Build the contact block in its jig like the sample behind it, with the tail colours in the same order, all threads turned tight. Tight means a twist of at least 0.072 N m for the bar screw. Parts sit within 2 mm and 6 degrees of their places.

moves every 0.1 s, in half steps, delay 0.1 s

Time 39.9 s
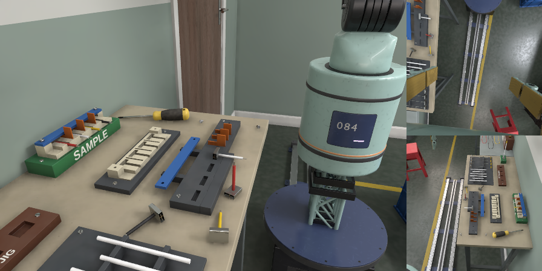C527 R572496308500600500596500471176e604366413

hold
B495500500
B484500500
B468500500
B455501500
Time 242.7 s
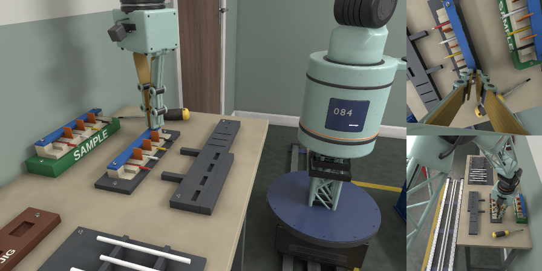C527 R471567409500600500430500571007e538394450

R500500500502494499506
R500500500502484499500
R500500500500456500500
R500500500498430501500
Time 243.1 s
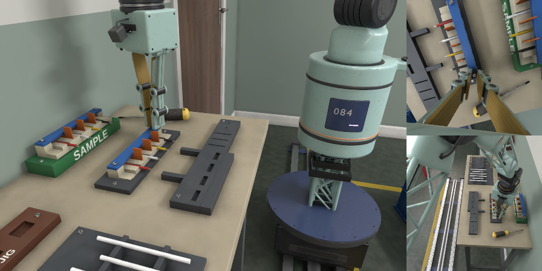C527 R471567409500600501424500564014e538394449

R500500500500418500500
R500500500500416500500
R500500500500416500500
R501500502500418500500
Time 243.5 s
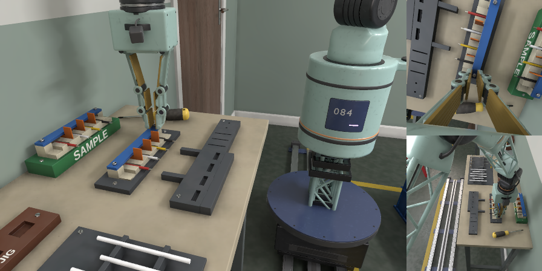C527 R471567409500600500401500510014e538394450

R500500500500418500500
R500500500500416500500
R500500500500416500500
R500500500500418500500
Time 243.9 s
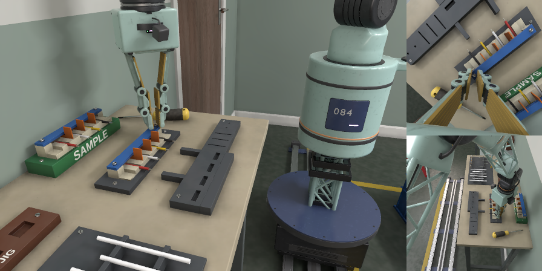C527 R471567409500600500413500451014e538394450

R500500500500418500500
R500500500500416500500
R500500500500416500500
R500500500500418500500
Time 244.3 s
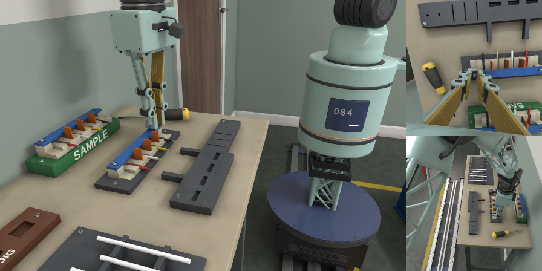C527 R471567409500600500457500410014e538394450

R500500500500416500500
R500500500500416500500
R500500500500418500500
R500500500500418500500
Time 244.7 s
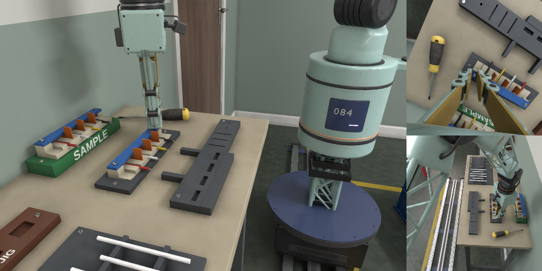C527 R471567409500600499517499401014e538394450

R500500500501416502500
R500500500501416502500
R502500499500418500500
R500500500500418500500
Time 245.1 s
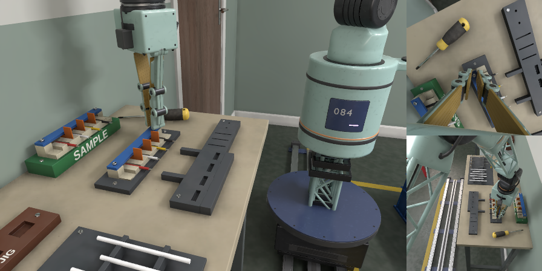C527 R471567409500600500571500429014e538394450

R500500500500416500500
R500500500500416500500
R500500500500418500500
R500500500500418500500
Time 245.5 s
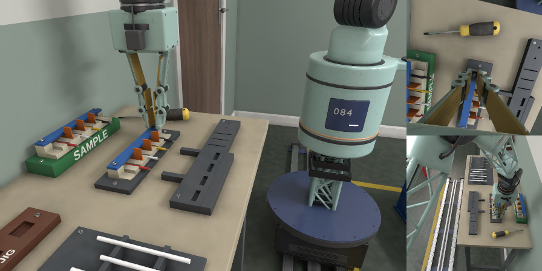C527 R471567409500600500599500483014e538394450

R500500500500416500500
R500500500500416500500
R500500500500418500500
R500500500500418500500
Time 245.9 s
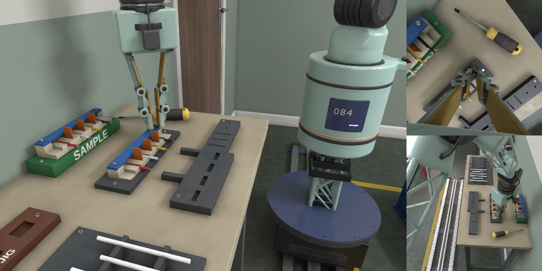C527 R472567409500600500590500543014e538394450

R500500500500416500500
R500500500500416500500
R500500500500418500500
R500500500500418500500
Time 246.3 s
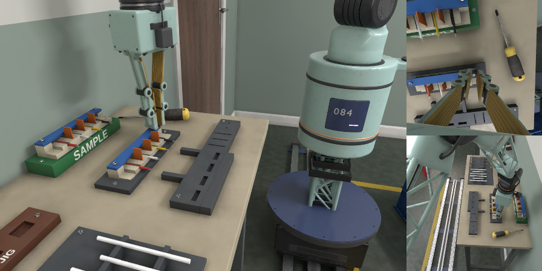C527 R471567409500600500549500587014e538394450

R500500500500416500500
R500500500500416500500
R500500500500418500500
R500500500500436500500
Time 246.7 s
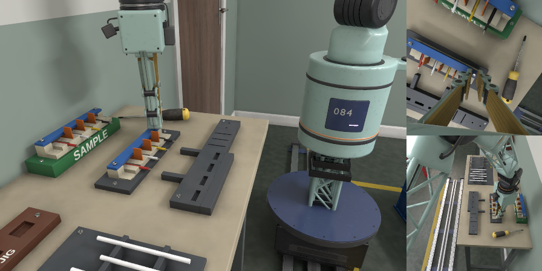C527 R471567409500600500490500599014e538394450

R500504500500468500500
hold
R500504500
hold
R500504500500500500500
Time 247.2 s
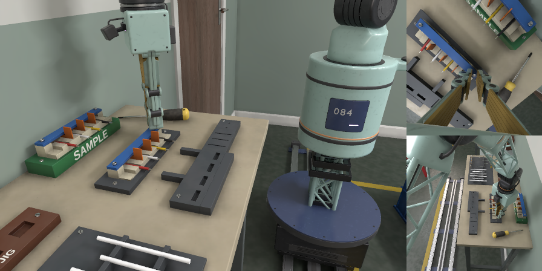C527 R471567409500600500468500595013e538394449

hold
hold
R500502500500508500494
R500500500500518500500
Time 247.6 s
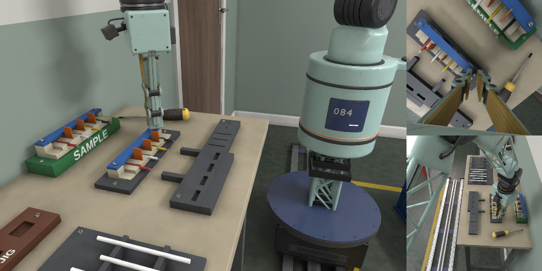C527 R471567409500600500468500595014e538394450

R500498500500544500500
R500498500500570500500
R500498500500582500500
R500500500500584500497
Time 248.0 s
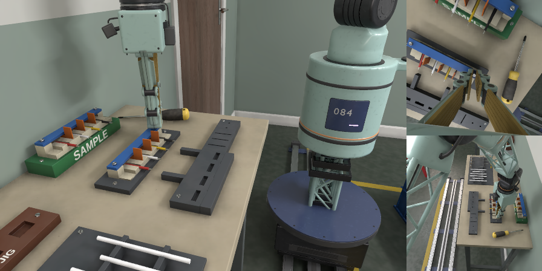C527 R471567409500600500505500600008e538394450

R500500500500584500500
R500500500500584500500
R500498500500584500500
R501498502500582500500
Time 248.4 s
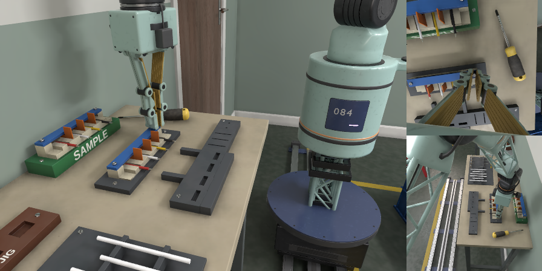C527 R471567409500600500562500579007e538394450

R501498502500582500500
R501500502500584500500
R501500502500584500500
R501500502500582497500
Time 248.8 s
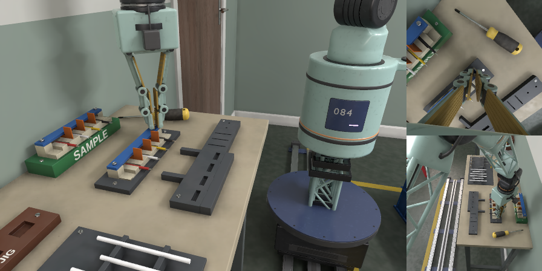C527 R471567409499600500596501528007e538394450

R501500502500584497500
R501500502500584500500
R501498502500582500500
R501498502500582500500
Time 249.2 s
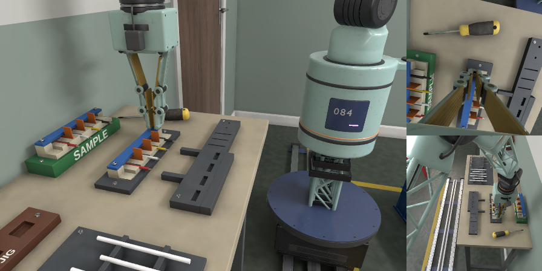C527 R471567409500600500595500468007e538394450

R500500503502584499500
R501498502502584499500
R501500502500584500500
R501498502500584500500
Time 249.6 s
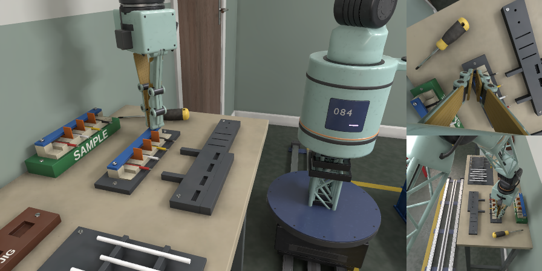C527 R471567409500600500559500419007e538394450

R501498502500582500500
R500500500500582500500
R501500502500584500500
R500500500499584498500
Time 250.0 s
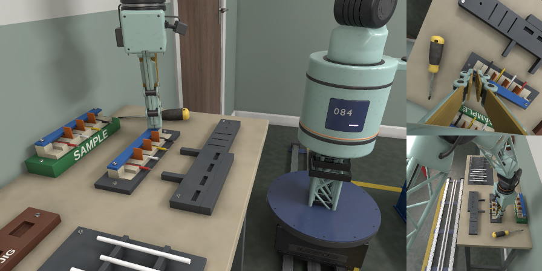C527 R471567409499600500501500400007e539394450

R500498500499582498500
R500498500502584499500
R500498500502584499500
R500500500500582500500
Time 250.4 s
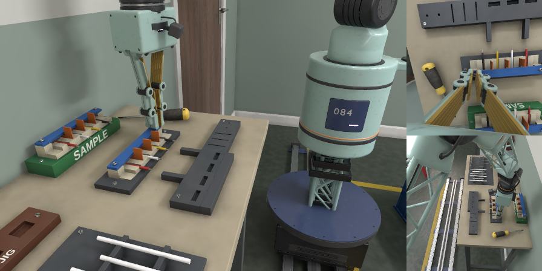C527 R471567409500600500443500418007e538394450

R501500502498582501500
R500500500498584501500
R500498500500584500500
R500498500500584500500
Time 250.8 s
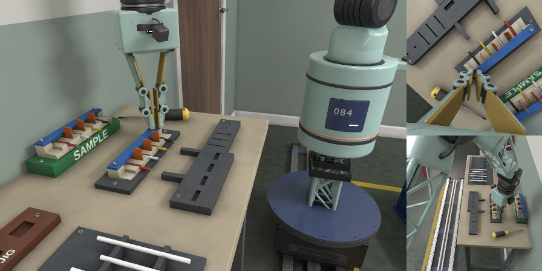C527 R471567409500600500406500466007e538394450

R500500500500584500500
R500500500500584500500
R500500500500582500500
R500498500500582500500
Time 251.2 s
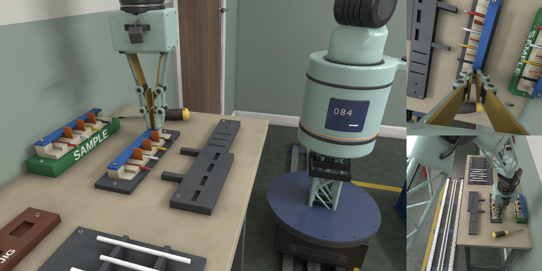C527 R471567409500600500404500527007e538394450

R500500500500584500500
R500500500500566500500
R500500500500532500500
hold
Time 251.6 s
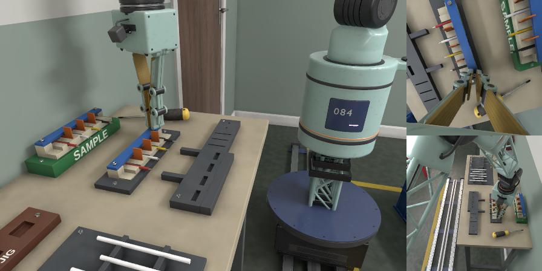C527 R471567409500600500429500571007e538394450

hold
R500498500500494500506
R500498500500484500500
R500498500500458500500
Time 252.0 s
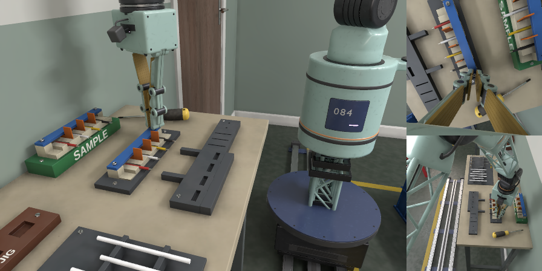C527 R471567409500600500428500569008e538394450

R500500500500432500500
R500500500500420500500
R500500500500418500500
R502500499500418500500
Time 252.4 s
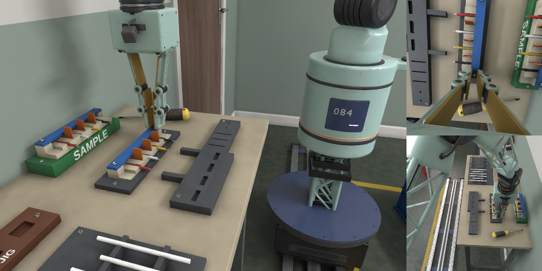C527 R471567409500600500404500528014e538394450

R502500499500418500500
R500500500500418500500
R498500501500418500500
R500500500500418500500
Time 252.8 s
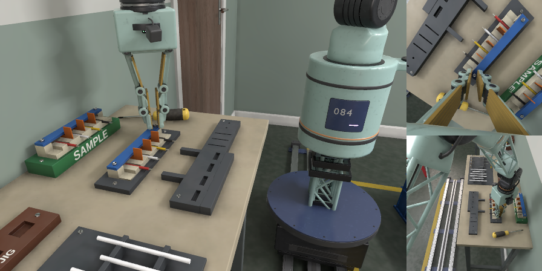C527 R471567409500600500405500468014e538394450

R500500500500420500500
R500500500500420500500
R500500500500418500500
R501500502500418500500
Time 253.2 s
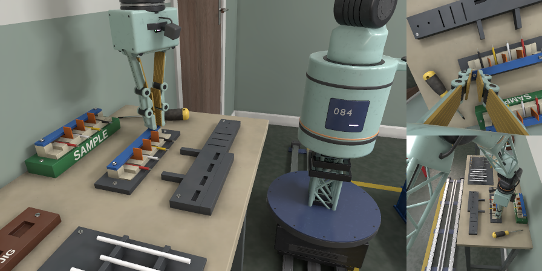C527 R471567409500600500440500420014e538394450

R500500500500420500500
R500500500500420500500
R500500500500418500500
R500500500500418500500
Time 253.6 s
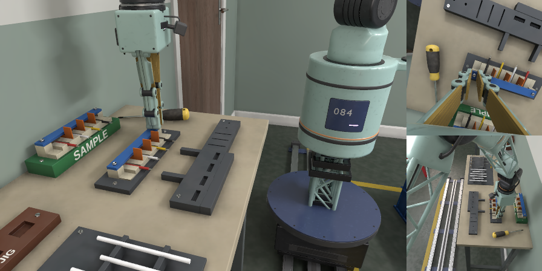C527 R471567409500600500496500400014e538394450

R500500500500418500500
R500500500500418500500
R500500500500418500500
R500500500500420500500
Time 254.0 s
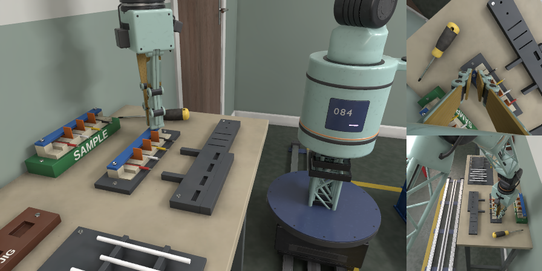C527 R471567409500600499553500416014e538394450

R500500500500420500500
R500500500500418500500
R500500500500418500500
R500500500500418500500
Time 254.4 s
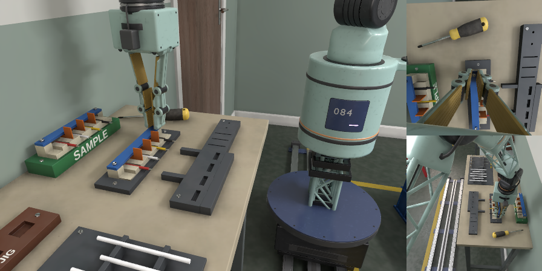C527 R471567409500600500592499461014e538394450

R500498500501418502500
R500500500501416502500
R500504500500438500500
R500510500500470500500
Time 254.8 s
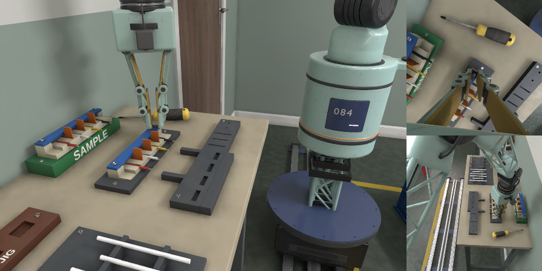C527 R471567409500600500598500519014e538394450

R500510500
hold
hold
hold
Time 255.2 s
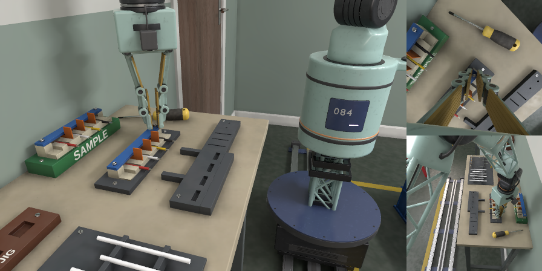C527 R471567409500600500596500527013e538394450

R500510500500502500493
R500510500500502500493
R500510500500502500493
R500508500500502500492
hold
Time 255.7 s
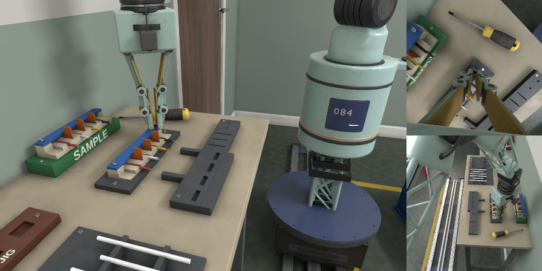C527 R471567409500600500596500526008e538394450

R500508500500508500500
R500508500500520500500
R500508500500548500500
R500508500500574500500
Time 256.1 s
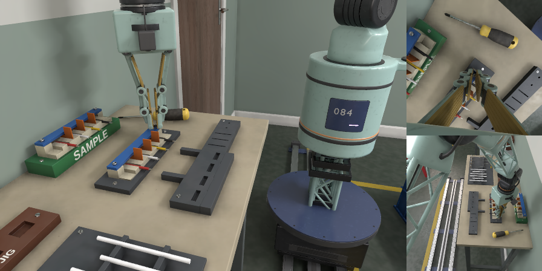C527 R471567409500600500599500517007e538394450

R500508500500584500500
R500508500500584500500
R500508500500584500500
R500508500500584500500
